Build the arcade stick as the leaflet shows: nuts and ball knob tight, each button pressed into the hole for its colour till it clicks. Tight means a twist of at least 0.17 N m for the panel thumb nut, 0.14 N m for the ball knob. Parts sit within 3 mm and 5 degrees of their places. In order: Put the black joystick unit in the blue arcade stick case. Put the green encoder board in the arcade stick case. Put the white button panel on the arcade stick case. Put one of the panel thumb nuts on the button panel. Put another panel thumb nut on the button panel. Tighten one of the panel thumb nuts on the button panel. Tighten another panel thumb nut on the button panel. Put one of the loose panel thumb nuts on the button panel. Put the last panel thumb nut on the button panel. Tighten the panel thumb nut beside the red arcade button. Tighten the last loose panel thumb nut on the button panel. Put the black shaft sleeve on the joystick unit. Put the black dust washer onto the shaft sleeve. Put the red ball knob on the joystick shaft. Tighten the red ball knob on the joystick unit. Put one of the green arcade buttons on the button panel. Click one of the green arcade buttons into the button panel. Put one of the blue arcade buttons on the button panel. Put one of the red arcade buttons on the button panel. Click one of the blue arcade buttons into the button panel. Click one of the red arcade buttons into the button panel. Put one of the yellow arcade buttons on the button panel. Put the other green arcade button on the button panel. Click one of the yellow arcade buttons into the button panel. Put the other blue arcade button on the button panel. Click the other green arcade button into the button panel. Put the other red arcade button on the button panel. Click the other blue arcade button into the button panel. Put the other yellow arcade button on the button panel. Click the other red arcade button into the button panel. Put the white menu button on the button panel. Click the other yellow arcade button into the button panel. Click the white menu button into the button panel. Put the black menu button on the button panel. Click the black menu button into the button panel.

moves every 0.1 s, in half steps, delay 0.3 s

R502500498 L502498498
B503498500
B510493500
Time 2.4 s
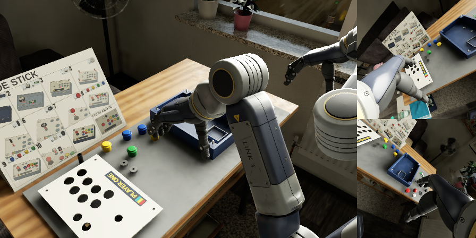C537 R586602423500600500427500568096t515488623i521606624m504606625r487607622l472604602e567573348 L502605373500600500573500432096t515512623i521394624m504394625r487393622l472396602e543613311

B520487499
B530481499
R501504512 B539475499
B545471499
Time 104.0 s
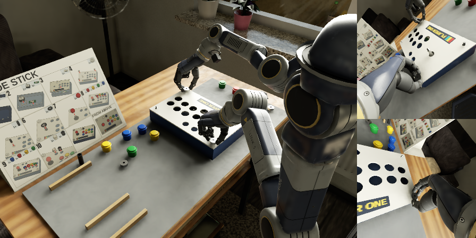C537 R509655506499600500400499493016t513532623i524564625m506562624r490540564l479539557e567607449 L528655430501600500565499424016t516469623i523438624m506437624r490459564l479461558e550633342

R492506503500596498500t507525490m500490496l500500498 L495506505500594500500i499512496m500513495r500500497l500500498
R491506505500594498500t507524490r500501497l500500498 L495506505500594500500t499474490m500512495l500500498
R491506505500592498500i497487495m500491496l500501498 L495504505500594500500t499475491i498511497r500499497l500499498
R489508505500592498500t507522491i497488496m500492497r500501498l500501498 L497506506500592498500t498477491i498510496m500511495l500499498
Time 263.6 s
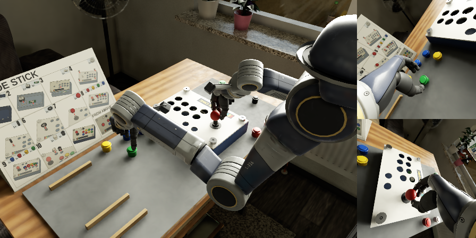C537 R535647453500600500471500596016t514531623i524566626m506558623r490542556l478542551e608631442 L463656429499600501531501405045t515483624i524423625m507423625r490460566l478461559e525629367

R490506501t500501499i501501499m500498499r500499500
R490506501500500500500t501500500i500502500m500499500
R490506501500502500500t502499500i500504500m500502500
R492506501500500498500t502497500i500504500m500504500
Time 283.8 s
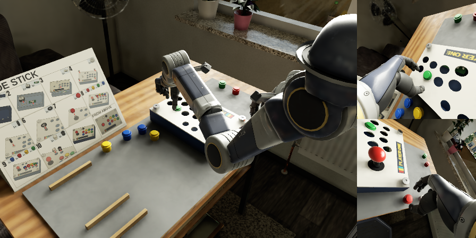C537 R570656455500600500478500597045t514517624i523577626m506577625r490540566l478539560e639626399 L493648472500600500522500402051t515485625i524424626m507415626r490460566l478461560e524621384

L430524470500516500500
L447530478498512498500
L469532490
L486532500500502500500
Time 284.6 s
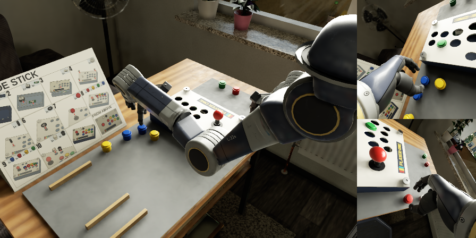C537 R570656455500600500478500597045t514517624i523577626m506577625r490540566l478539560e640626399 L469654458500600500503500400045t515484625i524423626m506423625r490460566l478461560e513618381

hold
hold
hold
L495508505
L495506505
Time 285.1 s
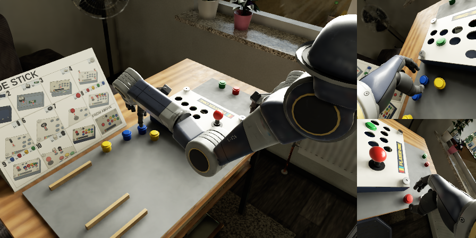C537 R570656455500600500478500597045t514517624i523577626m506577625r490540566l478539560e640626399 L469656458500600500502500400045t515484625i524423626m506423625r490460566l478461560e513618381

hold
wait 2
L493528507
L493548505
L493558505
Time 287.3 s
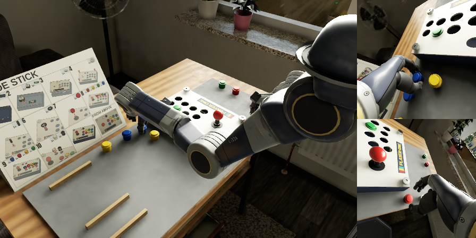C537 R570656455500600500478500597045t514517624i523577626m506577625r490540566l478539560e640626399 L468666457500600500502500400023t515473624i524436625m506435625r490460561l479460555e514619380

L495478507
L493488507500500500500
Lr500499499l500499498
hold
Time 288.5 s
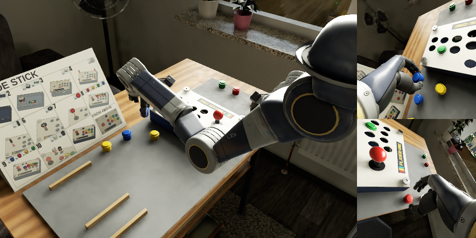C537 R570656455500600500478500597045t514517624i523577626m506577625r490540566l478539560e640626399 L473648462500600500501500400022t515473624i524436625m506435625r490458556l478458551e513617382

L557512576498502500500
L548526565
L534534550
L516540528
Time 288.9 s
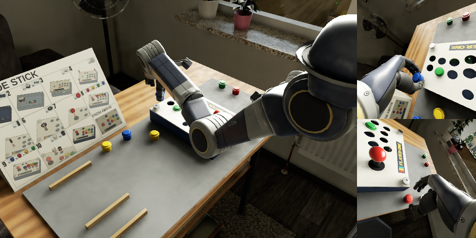C537 R570656455500600500478500597045t514517624i523577626m506577625r490540566l478539560e640626399 L486643477500600500500500400022t515473624i524436625m506435625r490458556l478458551e515614390

L503542512498502498500
L497536504
L495528505498500498500
hold
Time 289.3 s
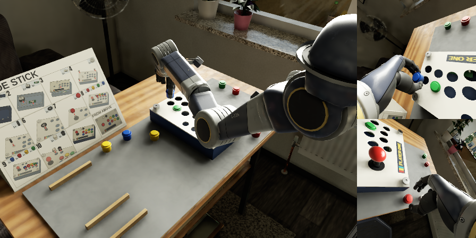C537 R570656455500600500478500597045t514517624i523577626m506577625r490540566l478539560e640626399 L493648485499600500499500400022t515473624i524436625m506435625r490458556l478458551e518612395

L495518505
hold
L495516505
hold
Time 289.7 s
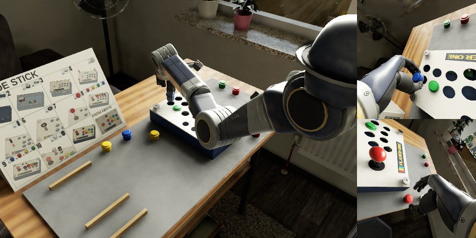C537 R570656455500600500478500597045t514517624i523577626m506577625r490540566l478539560e640626399 L493650485500600500499500400022t515473624i524436625m506435625r490458556l478458551e518612395

hold
L495518505
L497522504
L497526504
L495526505
L495528505
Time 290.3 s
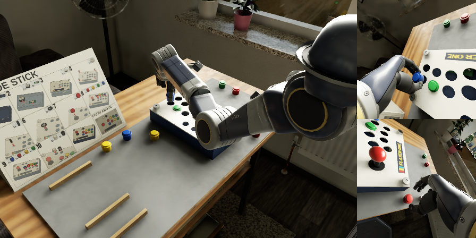C537 R570656455500600500478500597045t514517624i523577626m506577625r490540566l478539560e640626399 L493651485500600500499500400022t515473624i524436625m506435625r490458556l478458551e518612394

L495528505
L495528505
L495528507
hold
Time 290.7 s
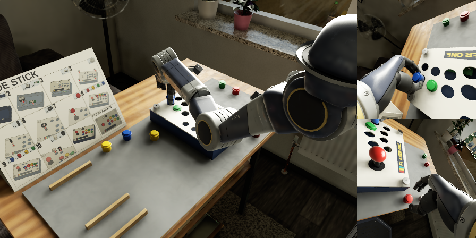C537 R570656455500600500478500597045t514517624i523577626m506577625r490540566l478539560e640626399 L493653485499600500499500400022t515473624i524436625m506435625r490458556l478458551e519613394

L495520505
hold
hold
R494522499500502500500 Lt500492498i499505499m501504499
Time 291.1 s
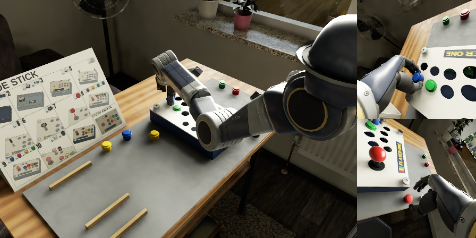C537 R570656455500600500478500597045t514517624i523577626m506577625r490540566l478539560e640626399 L493655485499600500499500400022t515473624i524436625m506435625r490458556l478458551e519613394

R492540499 Lt500497500i500502500m500501500
R492546499 L497516504t500501500i500499500m500499500
R494544499 Lt500502500i500498500m499498500
R496534500 L495516505t500503500i500497500m500497500
R496522500t501504500i500495500m500496500 Lt500504500i500496500m500496500
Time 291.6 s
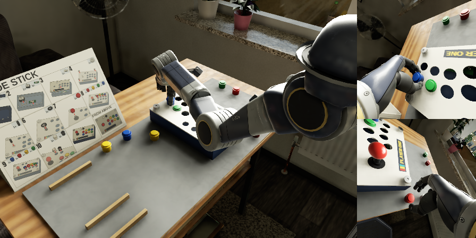C537 R570659455500600500478500598045t514517624i523577626m506577625r490540566l478539560e640626399 L493655485499600500499500400023t515473624i524436625m506435625r490458556l478458551e519613394

R494514501t501512500i500488500m500488500 L495514505t500504500i500495500m500496500r500500503l500501504
R494508499i500488500m500488500 L495512505i500496500m500497500r500501504l500501503
Rt500505499i500498499m500498499r500500499 L495508505t500501500i500497500r500502507l501502506
Rt500499500i500498500m500497500r499500500 L495504505t501495500i500505500m501505500r500501507l501502506
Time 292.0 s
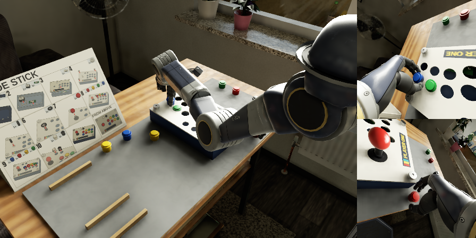C537 R570667455500600500478500598044t515517624i523576626m506576625r490540566l478539560e641625397 L493655485499600500499500400030t515477624i524432626m506431625r490458556l478458551e519613394

R494506501t500502499i500496499m500497499 L495504505t501488500i500511500m501511500l501501505
Rt500507499i500493499m500494499r500500498l501501498 L495506505t501495499i499503499m500502499l500500502
Rt501512497i499493498m500495498r501500497 Lt500499500i500503500m500503500
R496502500l501500497 Lt500497500i500503500m500504500
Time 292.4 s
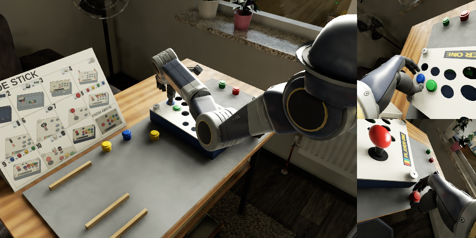C537 R570667455500600500478500598027t515526624i523568625m506568625r490540566l478539560e641625397 L493653485500600500499500400034t515478624i524429626m506429625r490460564l479461557e519613394

R494498501r500500497l501500498 L495516507t500498500m500504500
R494492501m499495499r500500497l500500498 L495520507t500496500m500503500
R494482501r500500497l500500498 L495524505t500499500i500502500m500501500
R494474501 L495528505t500495499i499503499m500503499r500500499l501500499
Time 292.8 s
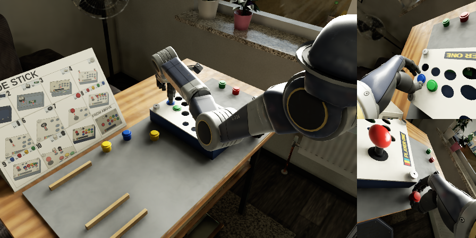C537 R570667455500600500478500598023t515527624i523564625m507565625r490540563l479540557e641625397 L493652485500600500499500400020t515472624i524436626m507436625r490459566l478461559e519613394

R494470501m500495498r500500497l500501498 L495532505t499500500i500501500m500501500r500501500l501500500
R494472501 L495534505t500496499i500502499m500502499r500500499l501500500
R494486501r500501498l500501498 L496536502t500493498i500503499m500503499r500500497l500500498
L496538500t501491497i499504498m500504499l501500497
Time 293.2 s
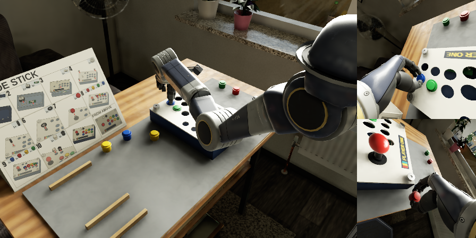C537 R570664455500600500478500598022t515527624i523565625m506565625r490540560l479540555e641625398 L493653485499600500499500400014t516468624i524440625m506439625r490459566l478461559e519613394

L496538500494500497500t501492498i499503499r500500497
R492504501r499501499l500501498 Lr500500497l501499497
Li500502500
Lr500500497l500500498
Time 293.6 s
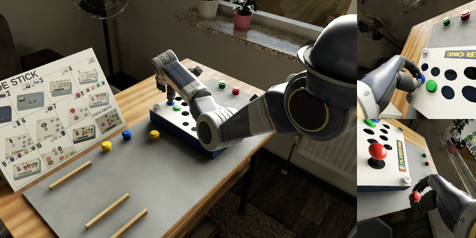C537 R570658455500600500479500598022t515527624i523565625m506565625r491541558l479541553e640626399 L493654485499600502499502400008t515465623i523444624m507441623r490460563l479461557e519613394

Rr500501499 Lr500499497l500500498
Lt500494498i500501500m499502500l500500498
R492504499 Lt500496499i500499500m499501501r500499498l500499498
R490502499 Lt500497499m500500501r500499499
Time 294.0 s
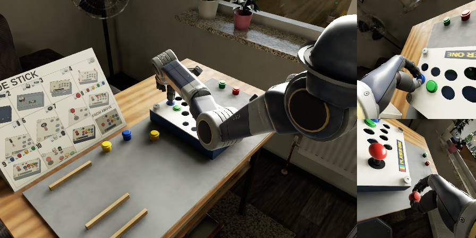C537 R570658455500600500478500598022t515527624i523565625m506565625r490542557l478542551e640626399 L493654485499600501499501400008t515466623i523444624m507442623r490460560l479460554e519612394

Ll500499500
hold
Lt501496499i500501500m500501501
L496540498t501494499r500499499
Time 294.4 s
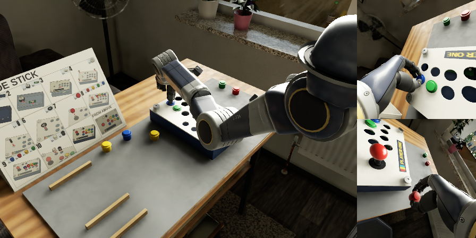C537 R570658455500600500478500598022t515527624i523565625m506565625r490542556l478542551e640626399 L493654485499600501499501400008t515466623i523444624m506443623r490459557l478460552e519612394

L496524498t500496499i500499500m500499501r500499500
L496498498t500505500i500491501m500492502r500501503l501501502
L492472485498498498500t500516501i501483501m500484501r500501504l501502506
L488454451500492500500t500519502i500482501m500483501r500502507l500501504
R494490497500498500500 L485460423500488500500i500488500
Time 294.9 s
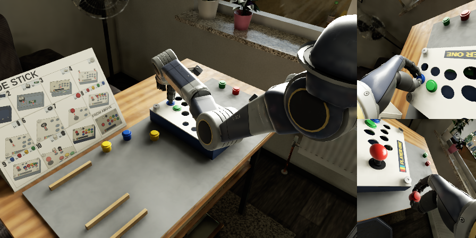C537 R569658455500600500478500598022t515527624i523565625m506565625r490542556l478542551e639626400 L493654485500600500499500400006t515463623i523443624m506442624r490457557l478459552e519612394

R488464499500496500500 L484466415500488500500r500501504l500500502
R470440506500496500500 L481474412498490498500
R449426510498494500500 L480478414498488498500
R431432512498492500500 L480482420498488498500l500500501
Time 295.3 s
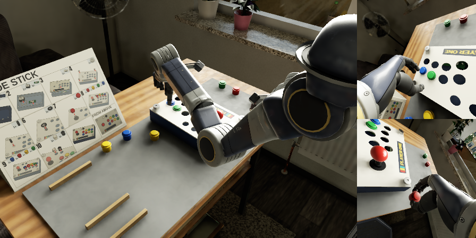C537 R569657455500600500478500597022t515527624i523565625m506565625r490542556l478542551e639626400 L492645475499600501504501400042t515481625i524425625m506425625r490460564l478461557e520618387

R425448513498492500500 L483486426498490498500
R427462515500492500500 L483488429498492500500
R417472514500492500500e435490596 L485486423498490500500
R401480516500492498500t500510498r500501500e423480580 L484486413498488498500
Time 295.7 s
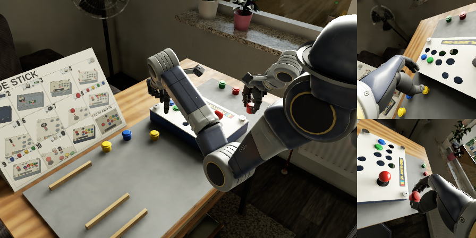C537 R561642456500600500474500596022t515527624i523565625m506565625r490542556l478542551e628633419 L489639454500600501514501401045t515483625i524423625m506423625r490460566l478461559e523625376

R393492519500492498500e427474559 L481488410498488498500
R392506521500492500500e440474539 L479492412500490500500
R396526523500492502500e456480523 L483500426500490500500
R406542521500492502500 L487506443498492498500
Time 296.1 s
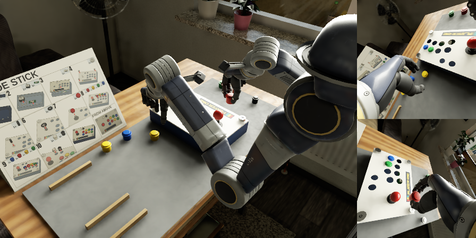C537 R543634459500600500469500595022t515527624i523564625m506565625r490542556l478542551e610631446 L487635436500600500522500402045t515483625i524423625m506423625r490460566l478461559e528629368

R430554519500492500500 L492508469
R455558513502494500500
R477550509502496502500
R491540505
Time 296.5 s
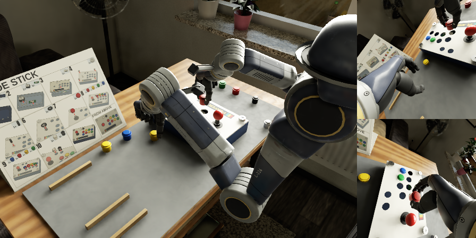C537 R520640463501600499463501593023t515527624i523564625m506565625r490543556l478542551e596624455 L484634418500600500529500404045t515483625i524423625m506423625r490460566l478461559e532631361

R497528504
R498518504
R497510504
hold
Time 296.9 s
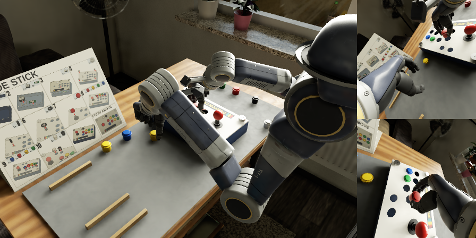C537 R516649464500600500461501592023t515527624i523564625m506565625r490543556l478542551e596624454 L484634418500600500529500404045t515483625i524423625m506423625r490460566l478461559e532632361

hold
R496506502
hold
hold
hold
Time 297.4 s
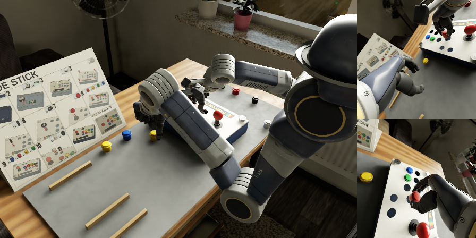C537 R516650464500600500461500592023t515527624i523564625m506565625r490543556l478542551e596625454 L484634418501600500529500404045t515483625i524423625m506423625r490460566l478461559e532632361

hold
hold
R498506502 L495504505
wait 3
R496510502
R498514502
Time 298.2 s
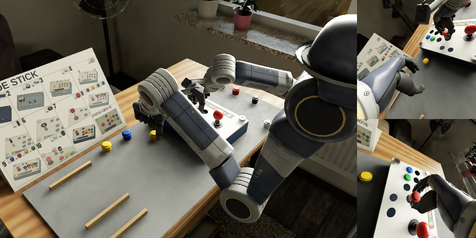C537 R516650465500600500461500592023t515527624i523564625m506565625r490543556l478542551e597625453 L483634418501600500529500404045t515483625i524423625m506423625r490460566l478461559e532631361

R498516502
R496516502
R496516502
R494516503
R494516503
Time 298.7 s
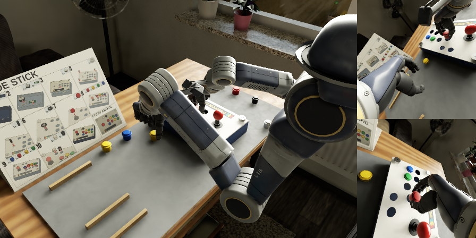C537 R517652465500600500461500592023t515527624i523564625m506565625r490543556l478542551e598625453 L483634418501600500529500404045t515483625i524423625m506423625r490460566l478461559e532631361

R496516500
R496512500
R496508502
hold
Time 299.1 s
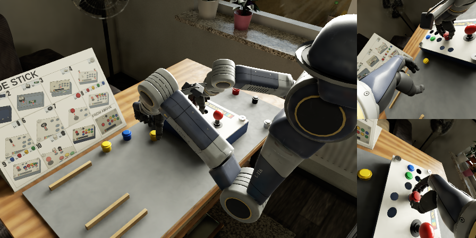C537 R516654465500600500461500592023t515527624i523564625m506565625r490543556l478542551e598626452 L483634418501600500529500404045t515483625i524423625m506423625r490460566l478461559e532631361

hold
Rt501508498i500496499m500497498
Rt500503500i500499500m500499500
Rt500499500i500501500m500501500
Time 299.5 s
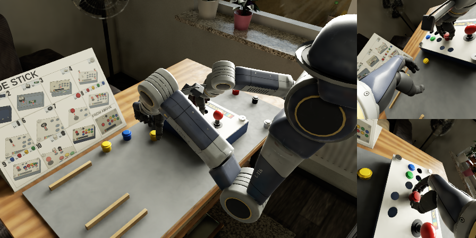C537 R517655465500600500461500592023t515527624i523564625m506565625r490543556l478542551e599626452 L483634418501600500529500404045t515483625i524423625m506423625r490460566l478461559e532631361

Rt500498500i500502500m500502500
R496504502t500497500i500503500m500503500
Rt500496500i500504500m500504500
R494502501i500505500m500505500r500498503l500498504
